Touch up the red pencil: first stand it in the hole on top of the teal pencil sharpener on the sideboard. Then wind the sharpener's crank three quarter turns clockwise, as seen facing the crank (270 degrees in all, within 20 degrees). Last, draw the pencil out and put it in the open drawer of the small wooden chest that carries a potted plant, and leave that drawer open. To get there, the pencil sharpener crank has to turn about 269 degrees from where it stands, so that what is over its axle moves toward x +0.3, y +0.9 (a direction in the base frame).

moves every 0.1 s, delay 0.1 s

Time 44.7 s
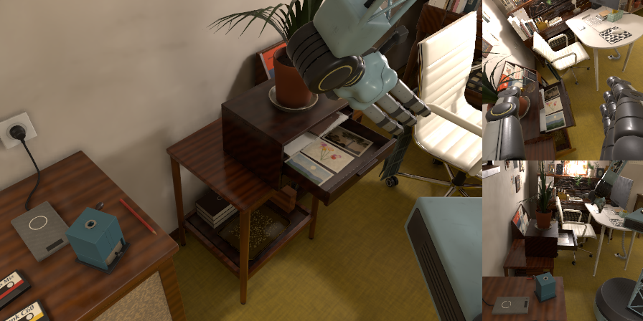C544 R576608420562554557544536418152t500408676i530590678m500590678r470590678e591474353

hold
Ri500503499r500503499
Ri500513494r500513494
Ri500520490r500520490
Ri500527483r500527483
Ri500521485r500521485
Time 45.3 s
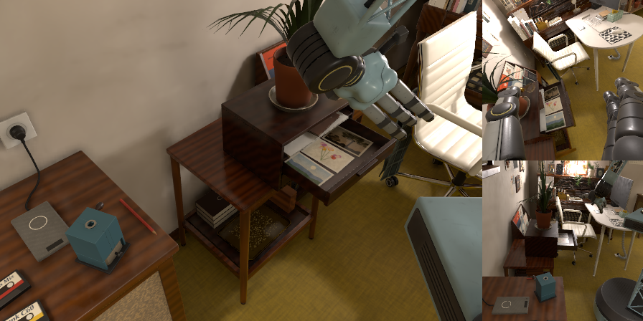C544 R576608420562554557544536418152t500407676i530611668m500590678r470611668e591474353

Ri500513490r500513490
Ri500507494r500507494
hold
hold
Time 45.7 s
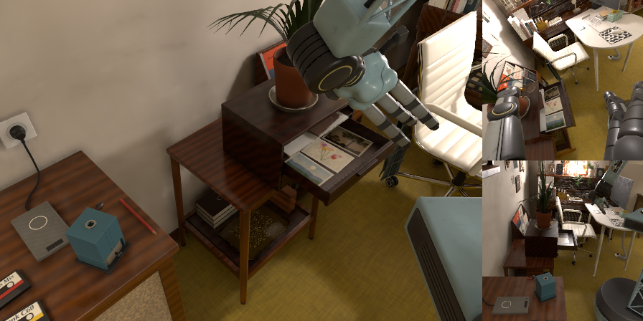C544 R576608420562554557544536418152t500407676i530624657m500590678r470624657e591474353

R492505502500504502500t500504500m500497500
R479512505500510505500t500507500m500493500
R464521509500517509500t500510500m500490500
R453527511500522512500t500510499m500490499
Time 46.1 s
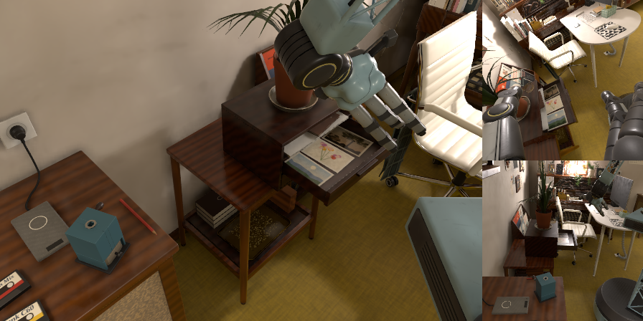C544 R568612421565558549531539413145t500415676i530625657m500582679r470625657e585478359

R448530512500524513500t500509499m500490499
R446531513500524513500t500508500m500490500
R446532512500523513500t500507500m500490500
R446531511500521513500t500506500m500490500
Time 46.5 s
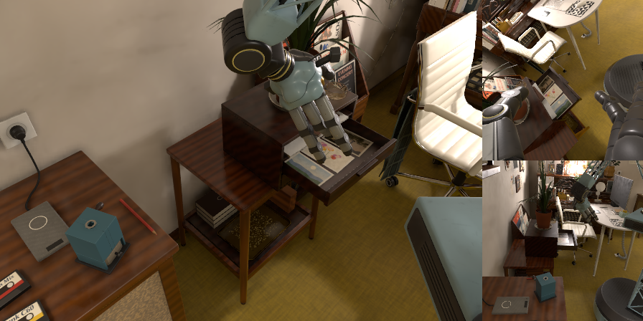C544 R546625425567570526492541409121t500425676i530625657m500569678r470625657e570492373

R446530510501520512500t500507500m500489500
R446530510501519512500t500507500m500489500
R445530509501518512500t500508499m500489500
R445529509501517512500t500509499m500489500
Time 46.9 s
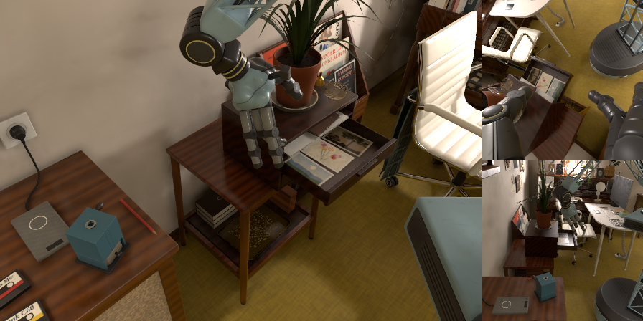C544 R523638429560580509461539416100t500433676i530625657m500556678r470625657e559506383

R445528508501516511500t500509500m500489498
R445528507500515511500t500509500m500488492
R445527506500514511500t500509500m500489487
R445526505500514512500t500509500m500490485
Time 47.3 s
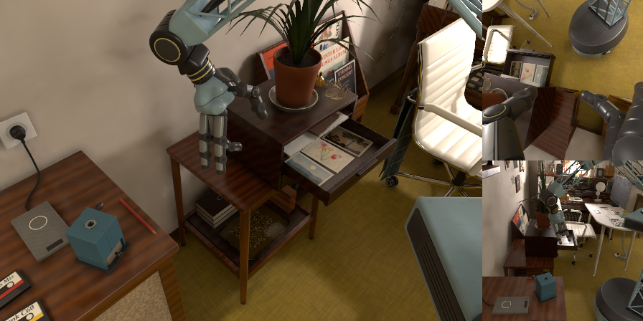C544 R497651431547588495436531430071t500444676i530625657m500538667r470625657e550522391

R443526503501513512500t500509499m500491490
R443526502500512511500t500510494m500490495
R443525500500511511500t500511489m500490499
R443524498500511512500t500511485m500495500
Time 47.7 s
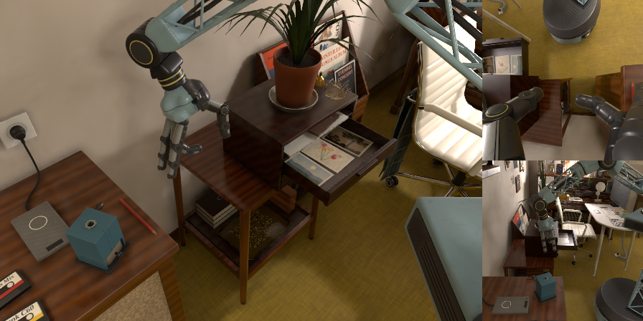C544 R476660432535593489423522441049t500456671i530625657m500528660r470625657e542538395

R442523495500510512500t500510487m500495500
R442522492499509512500t500509492
R442522489498508512500t500507497
R443521486498508512500t500506500
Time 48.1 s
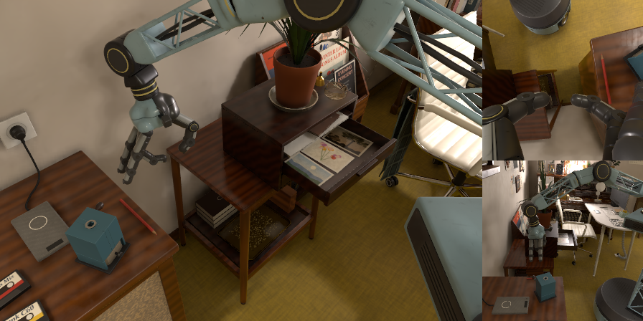C544 R452670429519597483413509452032t500468657i530625657m500523660r470625657e535555395

R445521482498507511500t500506501
R447523480497506511500t500502501m500499500
R454529481497505510500t500503499i500497502m500495498r500497502
R464536485498504508500t500501500i500500501m500501500r500500501
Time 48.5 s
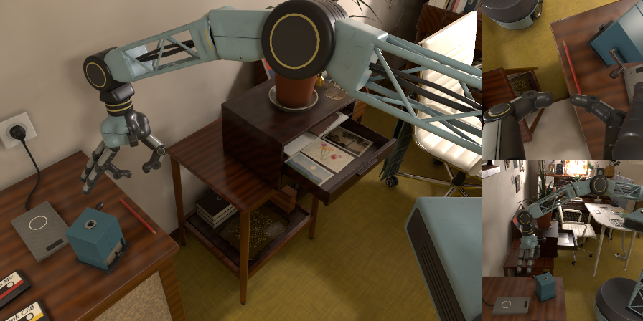C544 R431679421504597478409495460026t500472658i530624657m500522660r470624657e528574391

R477537490499502506500m500499500
R488532495t500502501i500502499m500502501r500502499
R496520499t500502500
R499510500
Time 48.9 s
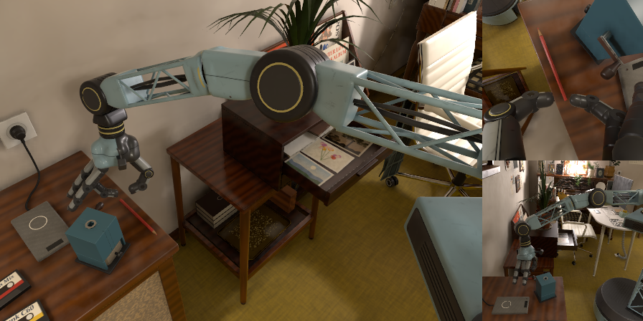C544 R425693418500597476408490462025t500474658i530625656m500522660r470625656e525589389

hold
hold
R501500500
hold
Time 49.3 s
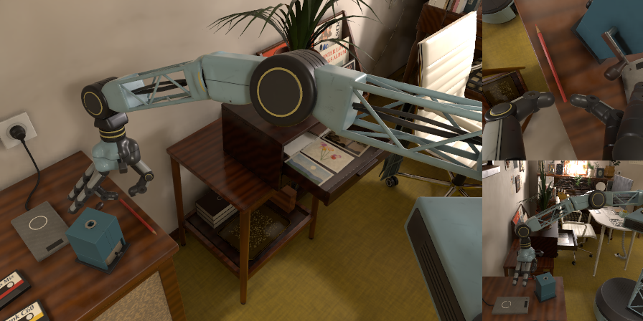C544 R425693418499597477408490462025t500474658i530625657m500522660r470625657e525589389

hold
R500503498
R500509496500499500500
R500514496500498500500
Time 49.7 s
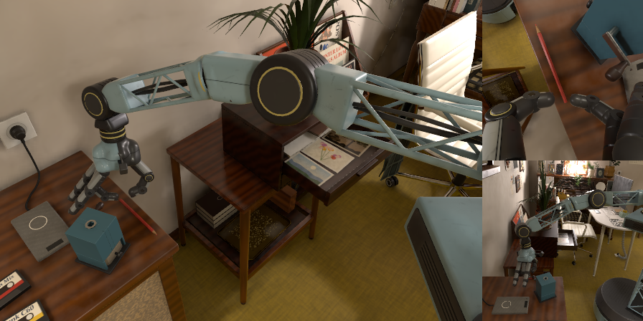C544 R425695418499597477408490461025t500474658i530625657m500522660r470625657e525589389

R500516496
R500514498
R500511498
R500509500
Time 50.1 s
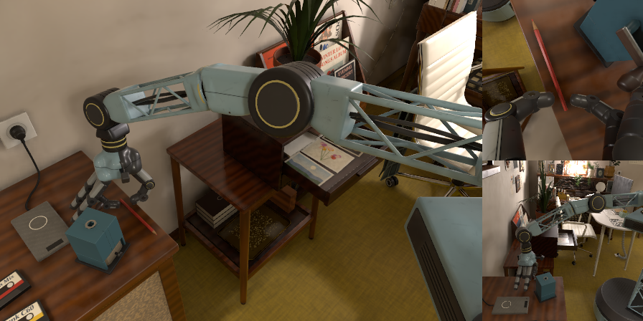C544 R425701417499597477409490460025t500474658i530625657m500522660r470625657e525595388

R499506500
R500505500
hold
Rt500499502
hold
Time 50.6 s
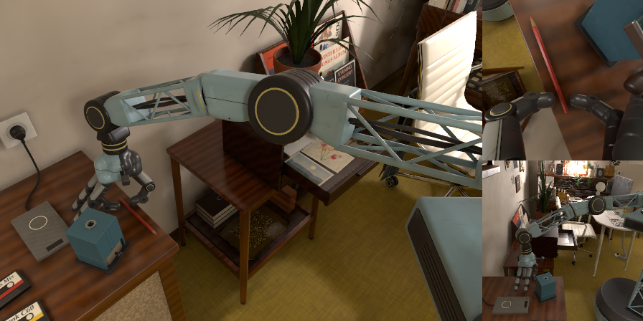C544 R424702417499597477409490460024t500475657i530625657m500522660r470625657e524597387

Rt500498502
R501503500t500502502m500496500
R502502501500499501500t500504501m500495500
R503501502500498501500m500495500
R503501503499498500500t500503501m500495500
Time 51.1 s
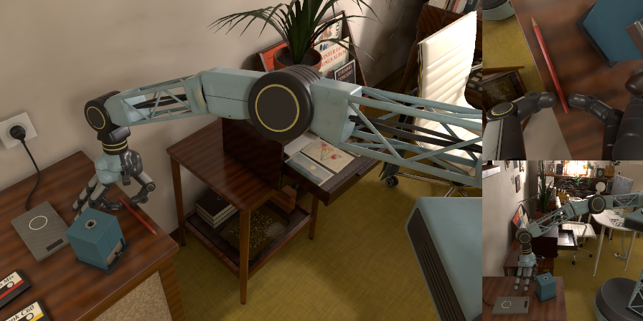C544 R425702417499597478409490459016t500479657i530625657m500518660r470625657e525595388

R504501503499498500500t500503501m500495500
R504501503m500495500
R504500504500498500500t500502501m500495500
R504500504t500503501m500495500
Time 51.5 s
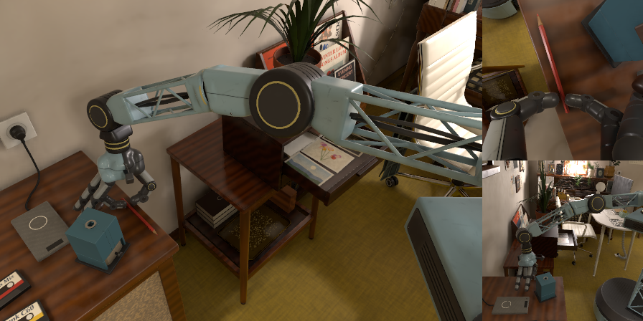C544 R426702418500597477410490457007t500483657i530625657m500512660r470625657e525595389

R504500503500499500500t500503501m500495500
R503500502t500498501m500499500
R502501501t500500499i500498501m500496497r500498501
Rt500501498i500494505m500495496r500494505
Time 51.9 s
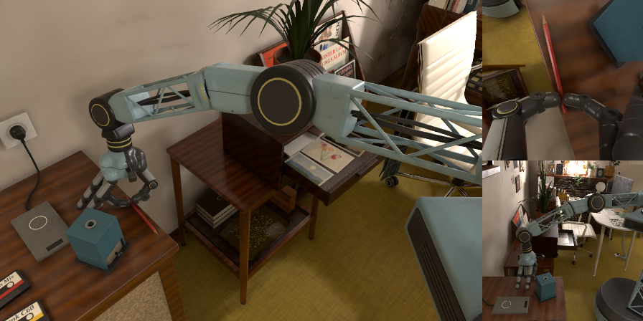C544 R427702419500597477411490456004t500483657i530624658m500510660r470624658e526594389

R501501501i500493506r500493506
Rt500502499i500492506m500496499r500492506
Ri500492506m500497500r500492506
Ri500492506r500492506
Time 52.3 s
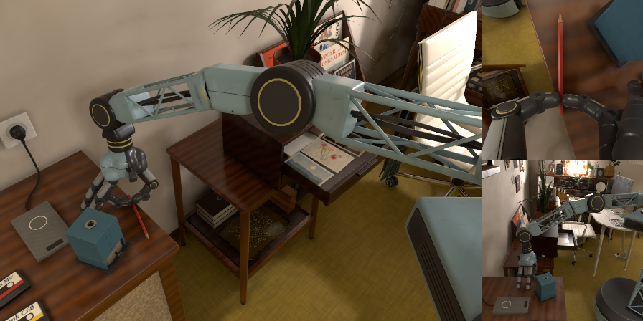C544 R427702419500597477411490456001t500484657i530615665m500508659r470615665e526594389

Ri500492505r500492505
Rt500503499i500492505r500492505
R501499500
R501496500i500494503m500497499r500492505
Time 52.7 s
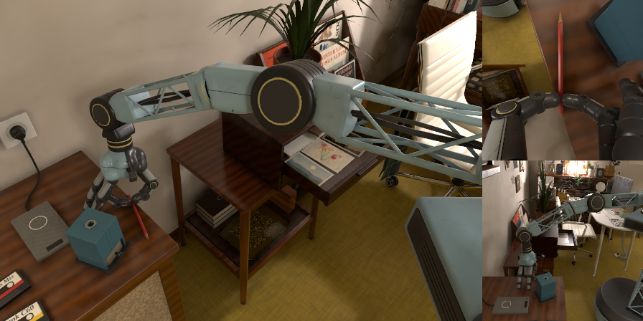C544 R427702419500597477411489456001t500484657i530606671m500508660r470609669e526593390

R501492500t500503499
R501490499500501500500i500496502m500496498
R501490500500502500500i500499501
R500490500500502500500t500502499i500503499m500498499r500501499
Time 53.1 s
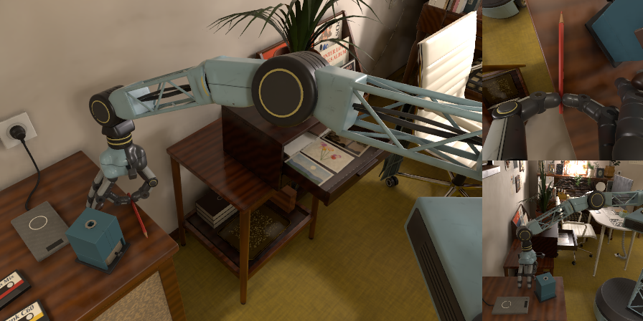C544 R428698420499597477410489457000t500485657i530601673m500508660r470603673e526589391

R500494500500502500500i500506497r500504497
R500496500i500506496r500506496
Ri500505497r500505497
hold
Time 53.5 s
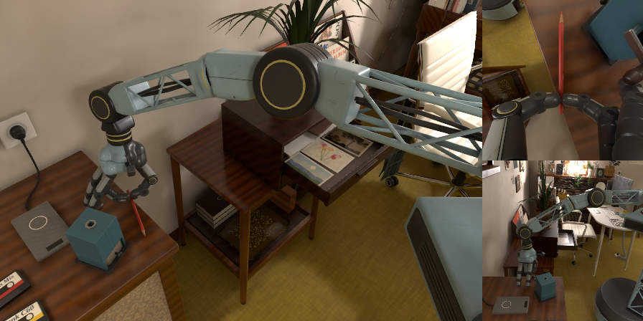C544 R428697420499597477409489459001t500485657i530608670m500509660r470607670e527587391

R500500499i500502498r500502499
hold
hold
R500492500501499501500
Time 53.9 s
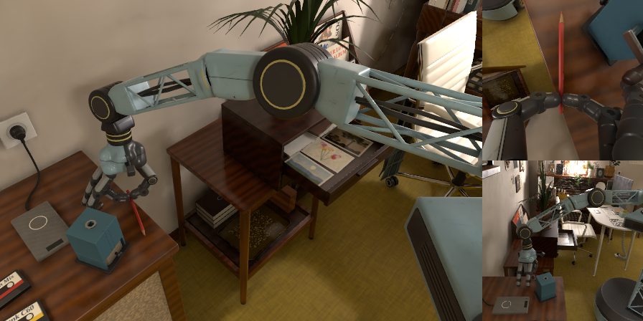C544 R427697419499597477409489459001t500485657i530609668m500509660r470610668e527587391

R501481500503499503500
R501469499505498505500
R502462498507497507500
R501460496509496508500i500500501
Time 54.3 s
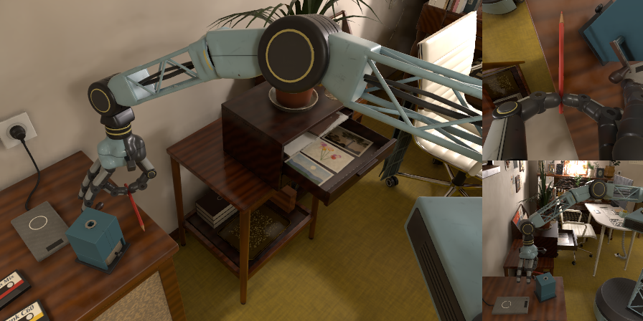C544 R427686419493598483412486455000t500485657i530609668m500509660r470610668e529568392

R501461495510495510500
R501463493511495511500
R501464492513495512500
R500463490514494514500
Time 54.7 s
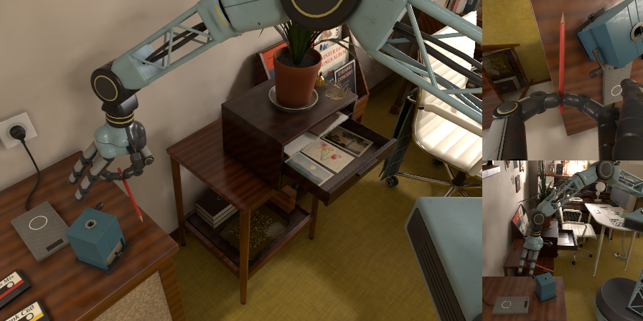C544 R427671417478598498417481447000t500485657i530610669m500508660r470610668e536542388

R500461489515493515500
R500459489517492516500
R500456488519492518500
R499456485519491519500t500502499
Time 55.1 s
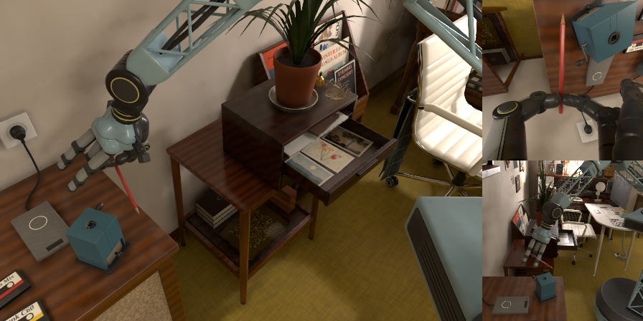C544 R426654413455588517429477433000t500485657i530609669m500508660r470609668e542519375

R499457484518489520500t500503499i500499500m500497499r500499501
R499463484516486520500i500498501m500496499r500496502
R498469483514481520500i500496502m500496498r500495503e506482477
R497477483512477519500i500494503m500495498r500495503e509492504
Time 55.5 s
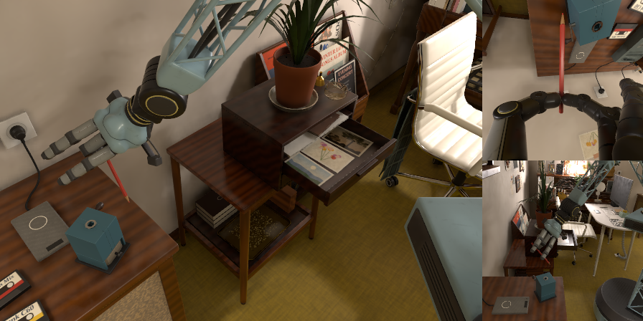C544 R425637405426564521456476413000t500485657i530606670m500509661r470606671e545506358

R496485483509475518500t500503498i500494503r500495503e510502526
R495491481507473517500i500495503
R494496480505471516500
R494499480503469514500
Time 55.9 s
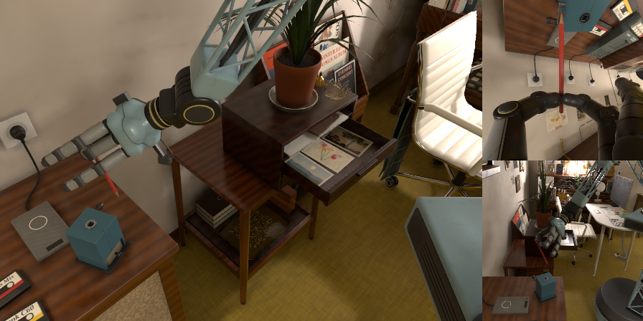C544 R423632397411546499491480403000t500486657i530601673m500509661r470602673e548508370

R493502481502468513500
R493503482502468513500
R493503482502468513500
R493504482502469512500
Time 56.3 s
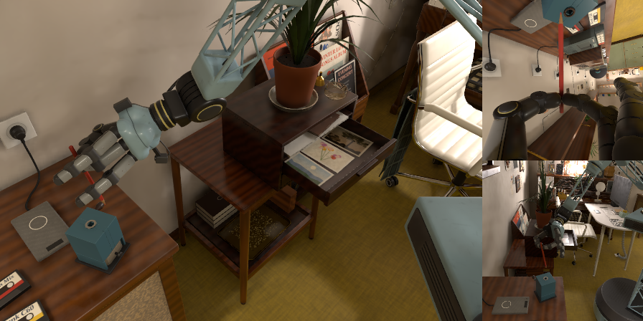C544 R421632388413531461536486408000t500486657i530600674m500509661r470601673e547520385

R492507482502469512500e479548518
R493510485502473511500
R495514491501483507500
R498512497500493503500
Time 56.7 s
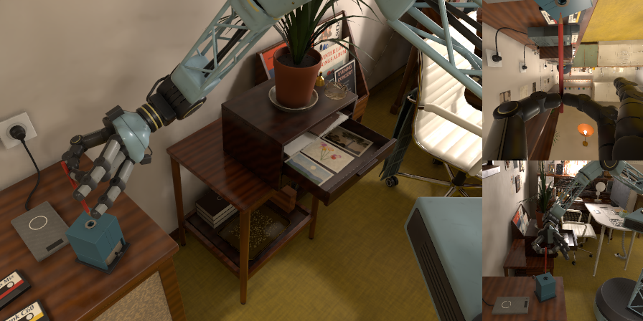C544 R419636381429522433567495426000t500486657i530600674m500509661r470601673e540537390

Rt500502499i500501499m500496497
R499502500500499501500t500502500i500505497r500503498
Ri500507496r500506497
Ri500507496m500496498r500507496
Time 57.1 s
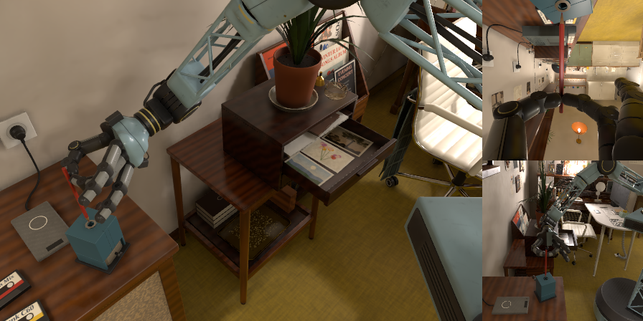C544 R419638380430521432569496428000t500485658i530604671m500509661r470604672e539540391

Ri500505497r500505497
hold
hold
R502501500501500501500
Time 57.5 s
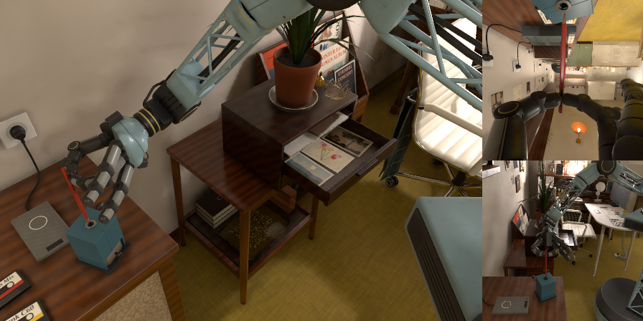C544 R419638381430521432569496428000t500485658i530609669m500508661r470609669e539540391

R503502500502500502500t500502498i500501499r500501499
R504503500502500502500
R503503500501500502500
R502504500
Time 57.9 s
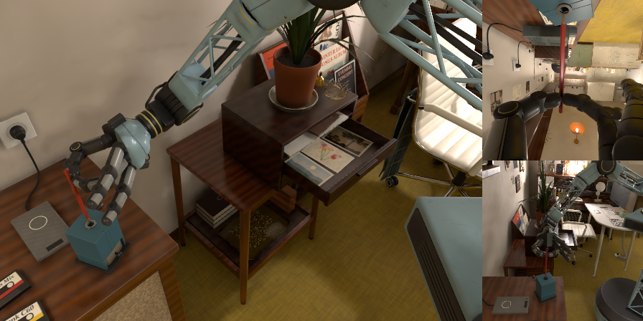C544 R420639380430521432569499428000t500485657i530610668m500509661r470610668e539540391

R501506500
R500508500
R500509500
R500511501
